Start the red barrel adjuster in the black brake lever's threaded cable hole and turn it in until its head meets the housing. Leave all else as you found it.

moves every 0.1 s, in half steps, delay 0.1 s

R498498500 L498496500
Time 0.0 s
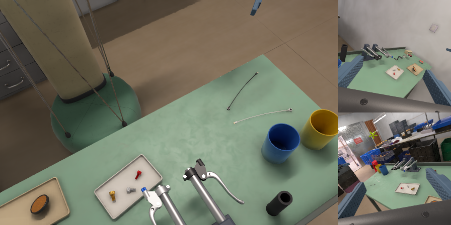C559 R368614326596507473473518405110e244659432 L527619398461507408409483537110e472665535

hold
L497498497500500498500
L496500491499500494500
L492500483498500490500
L490502476499502488500
L490502467498502484500
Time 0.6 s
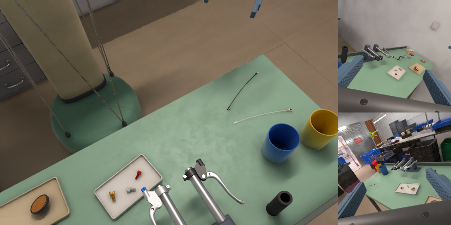C559 R368614326596507473473518405110e244659432 L526620394461509408408489538110e473665533

L488504460497502480500e520498479
L485506454496502476500e521498476
L481504449496502474500e523500470
L478506442495504470500e524500465
L477506438492504467500e528498462
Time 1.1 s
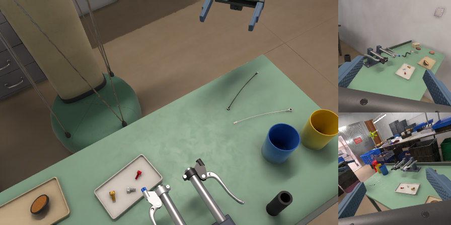C559 R368614326596507473473518405110e244659432 L522622381461514409409512540110e478665525

L473506432492506461500e529496460
L470504427492506457500e532494455
L465504424491506455500e534492453
L463504423491508453500e535492450
L461502423489510447500e537490448
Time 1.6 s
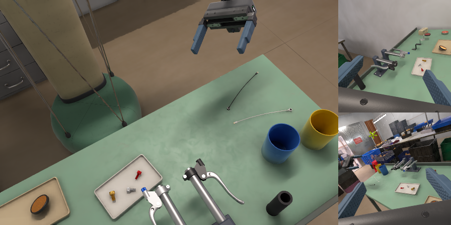C559 R368614326596507473473518405110e244659433 L514624360463522410425550543110e487664514

L457502418488510441500e538486443
L453504419487512439500e540484443
L451502419484514436500e541482441
L450500422483516432500e541480441
L449498424483516432500e541476441
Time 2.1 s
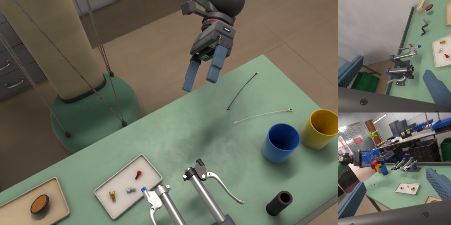C559 R368614326596507473473518405110e244659433 L502626337468531411472587540110e497659499

L445498425482518426500e545472438
L444498429482520424500e543470440
L445498433481520420500e543466440
L444498438480522418500e541462441
L443498442480524416500e541460441
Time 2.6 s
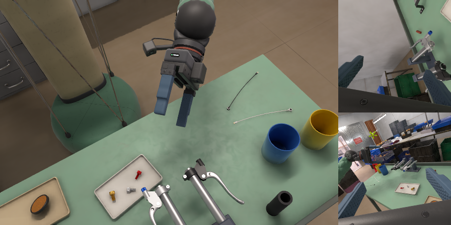C559 R368614326596507473473518405110e244659433 L487626317476536410545586523110e509651484

L442498446477526415500e542458443
L443500452477528415500e542454444
L446502457477528413500e543450446
L448504463477528413500e540450451
L447508470476530411500e538448452
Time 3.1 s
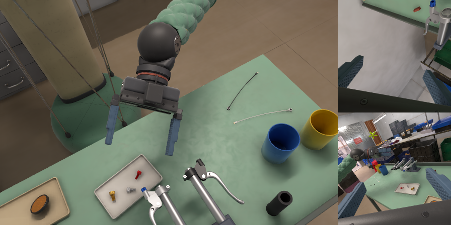C559 R368614326596507473473518405110e244659433 L471627303482534408596524490110e520639470

L451508477476532411500e539444456
L457512484477532413500e539442458
L458516488476532411500e538440460
L461520493477532413500e534440461
L467522498477532415500e533438465
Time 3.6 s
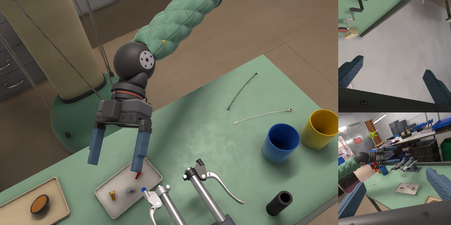C559 R368614326596507473473518405110e244659433 L459632298481529406574441467110e530624460

L470526503477534415500
L473528509478534417500
L481532515479534421500
L488536517479534421500
L493538520480532425500e527436477
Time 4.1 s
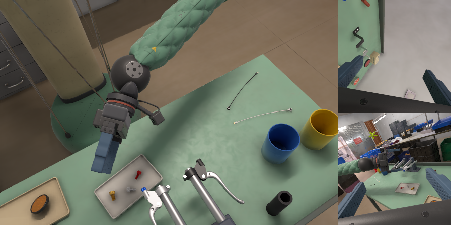C559 R367614326596507473473518405110e244659433 L453641299473527408497404473110e537609454

L495538524482534428500e525436477
L502538526483534432500e522442482
L508542531481534432500e519446485
L512542532482532436500
L516540533485530440500
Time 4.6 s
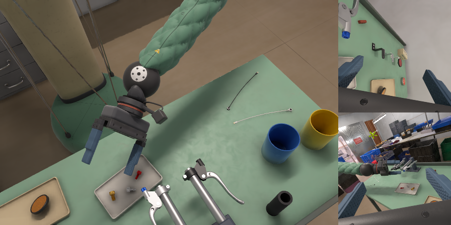C559 R368614326596507473473518405110e244659433 L454653306464532412434425500110e543594451

L518540533487530446500
L520536532488528449500
L522534532489526453500
L522532532492526457500
L522530532493524463500
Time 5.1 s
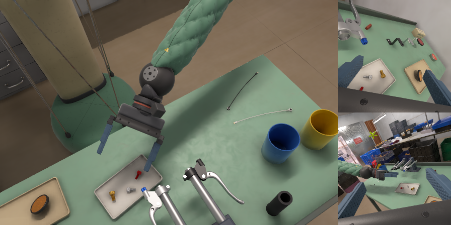C559 R368614326596507473473518405110e244659433 L460664315459541418410465528110e547582450

L523526527493522465500
L523524525494518468500
L520518522494516475500
L518516522495516479500
L515512519498512482500
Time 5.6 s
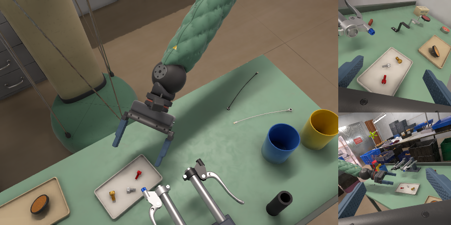C559 R368614326596507473473518405110e244659433 L465670321457548423411493545110e549576451

L511508512499508486500
R499498502 L507506511498506490500
L503502505499504496500
L501500504
L500496502
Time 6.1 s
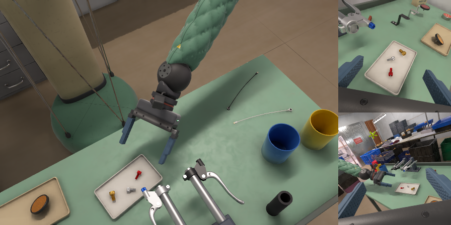C559 R368614326596507473473518405110e244659433 L467672323457550425413500549110e550573451

hold
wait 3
L499496502
L497494503
hold
hold
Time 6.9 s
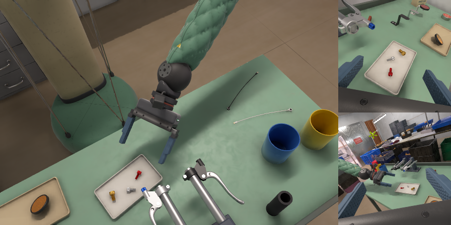C559 R368614326596507473473518405110e244659433 L467672323457550425413499549110e550573451

hold
L495516495500498498472
L491536488500496498460
L486550483500494500460
L485554481500494500460
L488544484498494499460
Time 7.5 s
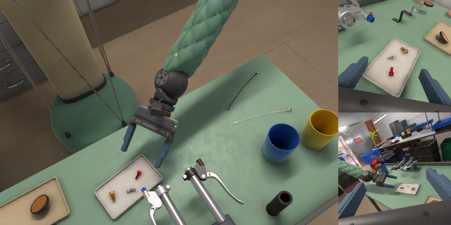C559 R368614326596507473473518405110e244659433 L465681320460550424412500547073e546581446

L491530490498496499460
L495514497500498500476
L498500499
hold
hold
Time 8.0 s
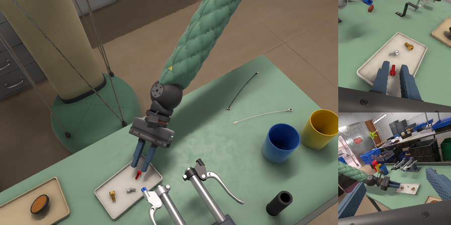C559 R367614326596507473473518405110e244659433 L464687318462550422410500544021e544585444

hold
L497510497
L494522491
L494522493
L500514498
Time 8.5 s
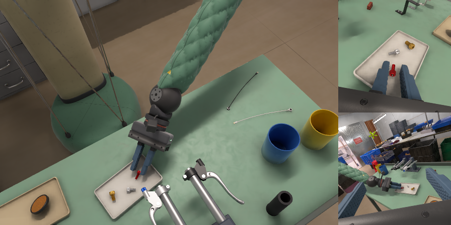C559 R368614326596507473473518405110e244659433 L463691316462550422410500545021e542589443

L499508502
hold
L500496502
L500496502500500500479
hold
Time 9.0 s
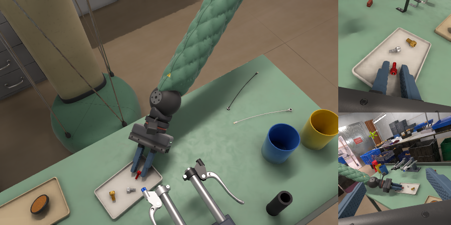C559 R368614326596507473473518405110e244659433 L463692316462550422410500545016e542591443

L500496500
hold
hold
hold
L503474503498498500500
L507452504499494502500
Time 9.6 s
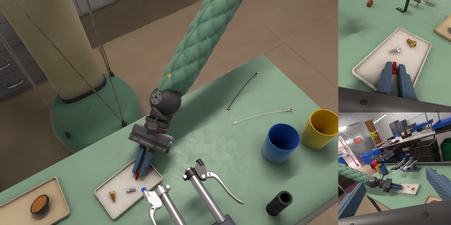C559 R368614326596507473473518405110e244659433 L463692316462550422410500544011e542589444

L521444509498484507500
L536448512496472509500
L545458514495466512500
L546468513493466514500
L545474514493466514500
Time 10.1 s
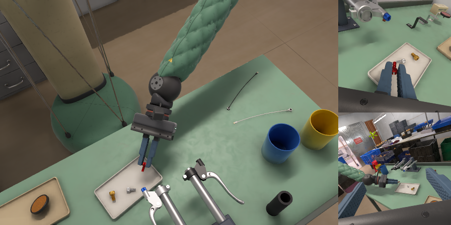C559 R367614326596507473473518405110e244659433 L471679318476545414403494524011e547584451

L547476515493464512500
L545476516493464512500
L545478516495466512500
L545476516495466514500
L545476516493464514500
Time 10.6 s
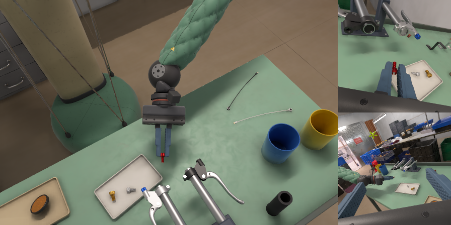C559 R368614326596507473473518405110e244659433 L484673322500539408402482493011e548588461

L545476518493464512500e500512516
L545476516495466512500
L544480510495466512500
L536486504495468512500
L524490498496474509500
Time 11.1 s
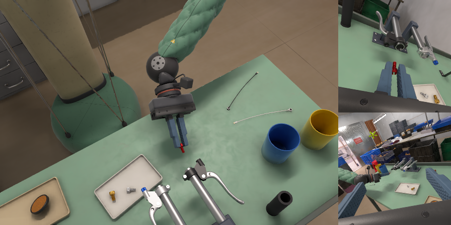C559 R368614326596507473473518405110e244659433 L496668326525535410412469463011e548592466

L513494495498482507500
L505496495497490503500
L501496498
hold
hold
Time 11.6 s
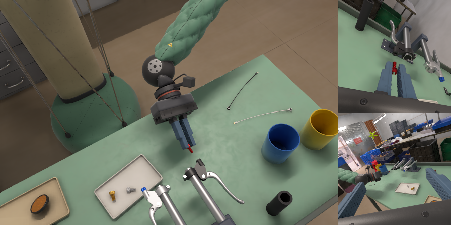C559 R368614326596507473473518405110e244659433 L499667324534534413418465454011e547594464

hold
L506498490502500500500
L514496480502502501500
L512496481
L505496488
L503496495
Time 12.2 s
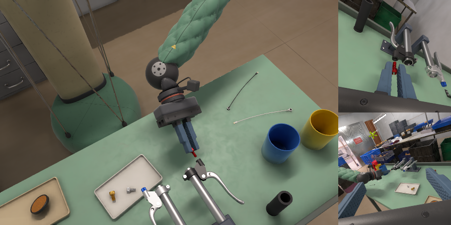C559 R368614326596507473473518405110e244659433 L501667321533536413418465454011e547593462

L503496497
L503498497
L503498495
L503498495e499494486
L501496496501500498500e498494484
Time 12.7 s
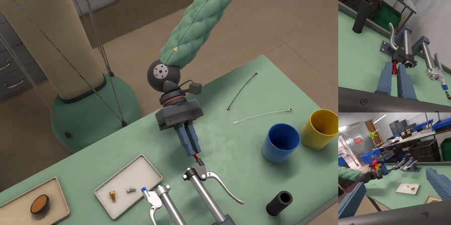C559 R368614326596507473473518405110e244659433 L502667319533536413418465454011e547592461

L500498498509500487500e499490478
L500498498515500476500
L500498498516500471500
L500498498515502470500
L500498498517502469500
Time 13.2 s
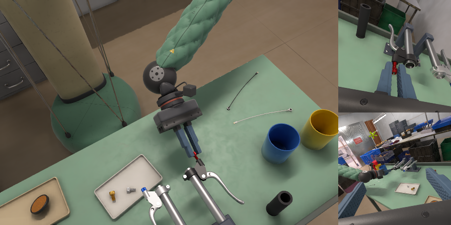C559 R368614326596507473473518405110e244659433 L503667319540538417414485451011e547589455

L500498498517502469500e491480455
L500498498516500471500
L500498498518500471500
L500498498517502469500
L500498498517502469500
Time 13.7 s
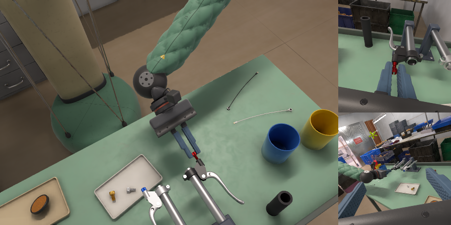C559 R368614326596507473473518405110e244659433 L502667319551539424414518451011e544584445

L500498498518502471500
L500498498518502471500
L500498498515502470500
L500498498517500469500e483488455
L500498498518500471500
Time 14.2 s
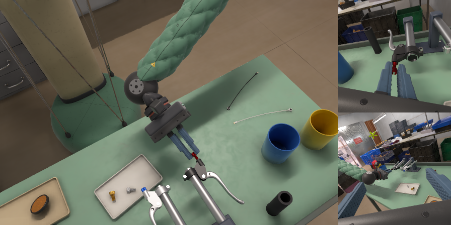C559 R367614326596507473473518405110e244659433 L502667318562535429424548457011e541582435

L500498498516502473500
L500498500510502483500
hold
hold
L499498502
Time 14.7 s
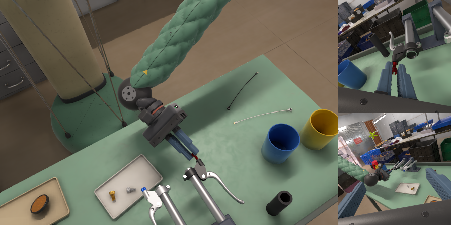C559 R367614326596507473473518405110e244659433 L502667318567531433433564463011e539580430

L497498505
hold
hold
hold
L497498503
L499498502500502500510
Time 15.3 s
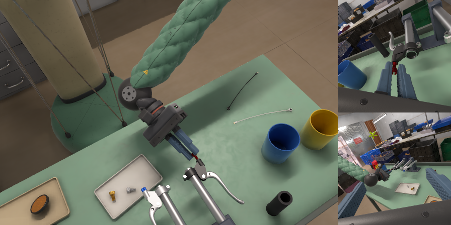C559 R367614326596507473473518405110e244659433 L502667318567531433433564463011e539580430

L499498502500502500507
hold
hold
L500496502498500500500
L500496502488506501500
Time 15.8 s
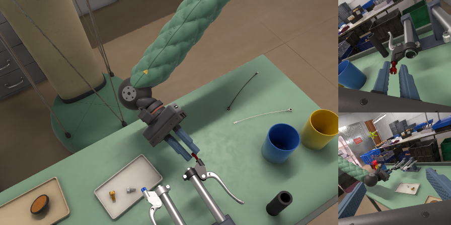C559 R367614326596507473473518405110e244659433 L502667318566531432432564463018e539580430

L501498504479510499500
L502500508475512500500
L499498506473514500500
L501498504473514500500
L501498504473514500500e498516509
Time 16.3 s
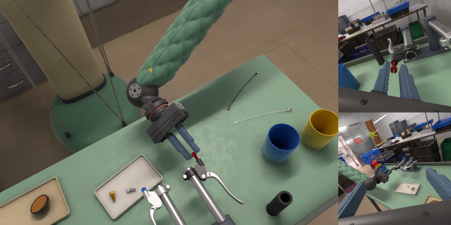C559 R367614326596507473473518405110e244659433 L502668319558515420428555457018e541585436

L499500504473514500500
L499500504470514505500
L501498504464508531500
L500498502457502562500e500542533
L501498504455500577500
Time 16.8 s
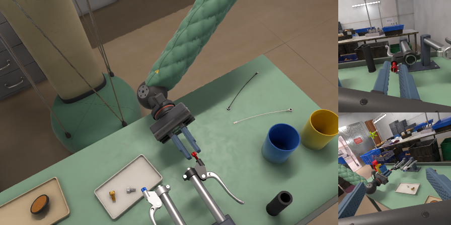C559 R368614326596507473473518405110e244659433 L502668319551500414416520451018e541592442

L499498502453500579500e496544536
L499498502452500582500
L500496502453500577500e494542532
L501498504453500577500
L499496502455500577500e489542531
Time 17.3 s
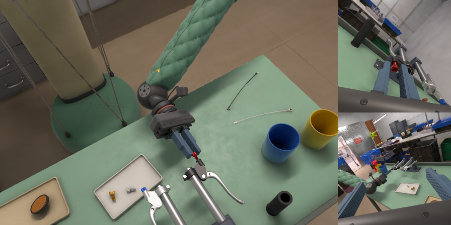C559 R368614326596507473473518405110e244659433 L502668319551500414433438460018e540604453

L499498502455500577500e489538530
L500498502456500574500
L501498504474500545500
L500496502490500517500
hold
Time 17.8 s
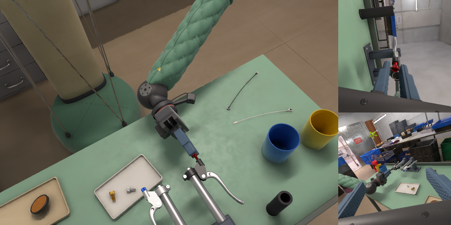C559 R368614326596507473473518405110e244659433 L502668319551500414474405484018e538611460

L498498500500500498490
hold
hold
hold
L500496502504500493500e502492489
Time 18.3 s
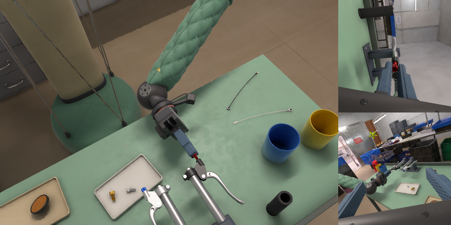C559 R368614326596507473473518405110e244659433 L502668319551500414473405484011e538611459

L500498502524500461500
L499498502544500426497e509462463
L499498502553500407497
L499496502555500404504e507452451
L499496502553502407500
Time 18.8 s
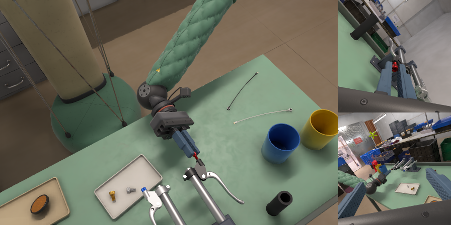C559 R368614326596507473473518405110e244659433 L502668319551500414424452455011e540601451

L499496502557502404500e504448448
L499496502555500404500
L498496500555500404500e496448441
L498496500553500407500
L498496500555500406500e489444437
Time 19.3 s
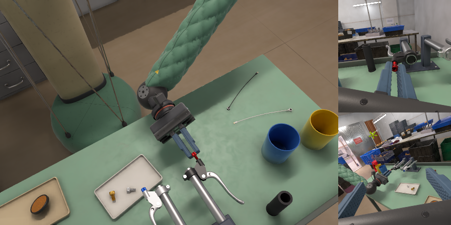C559 R368614326596507473473518405110e244659433 L502668319551500414427553457011e540587437

L498496500555500406500
L500496500548502418510e483446438
L500498500508502484506
L498498500467500558500
L500498502448500591500e509562555
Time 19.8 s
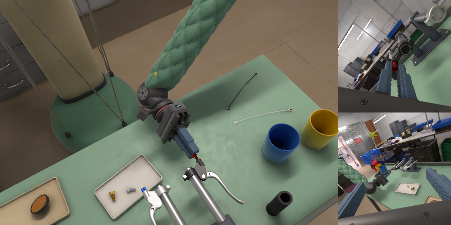C559 R367614326596507474473518405110e244659433 L502668319551500414448579469011e540582432

R503496505 L500498502443500596500
L500498502444500598500e503560553
R500498500 L499498502443500596500
L499496502445500594500e497552546
L499498502445500596500
